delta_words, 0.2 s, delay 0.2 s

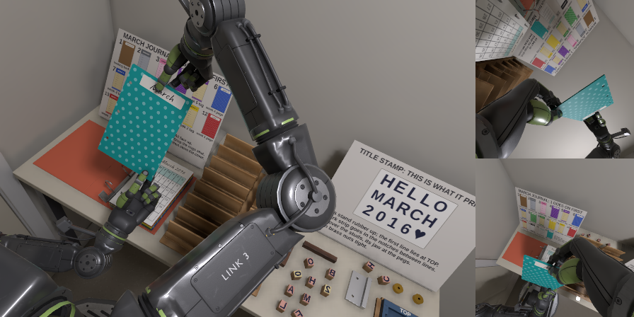R -73 416 498, -56 80 -21, 34 46 82, 0, tips 15 41 124, 25 51 125, 5 53 125, -10 43 56, -22 42 51. L -96 601 407, 37 -86 35, -26 -46 -85, 0, tips 15 -38 125, 24 -52 126, 6 -53 125, -10 -40 66, -21 -39 60. Base. Camera 824, 15 77 62, 98 -19 0

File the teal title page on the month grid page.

R right 0 tipaway 0t504534482i494484491m499484491r500500500l500500500 L right 0 open 1t505462479i494521490m499515490r500500497l501500497 B500500500
